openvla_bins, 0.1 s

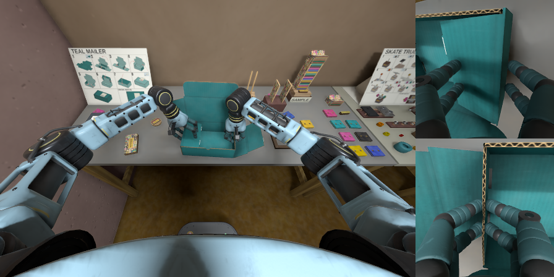R 124 -3 657, 9 58 81, -100 1 10, 0, tips 18 -7 131, 19 8 129, -19 6 128, -19 -8 129. L -93 -22 653, 33 57 75, -94 12 33, 60, tips 19 37 131, 19 -39 132, -19 -39 131, -19 38 131. Base. Head 0 54. Camera 1407, 0 -58 -81

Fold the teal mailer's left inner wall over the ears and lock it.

128 128 128 128 128 128 0 128 128 128 128 128 128 128 128 128 128 128 128 128 128 128 128 128 128 138 128 128 128 128 128 128 128 128 128 128 128 128 128 128 128 128 128
